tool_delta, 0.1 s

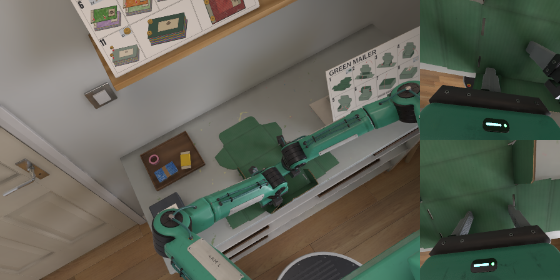R 137 1170 479, -7 99 12, 87 0 49, 84. L 68 1162 361, 0 100 -1, 87 0 50, 0. Base. Camera 1186, -12 87 48, 99 14 0

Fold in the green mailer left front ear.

R498501511500500500500 L523498495500500500501 B500500500
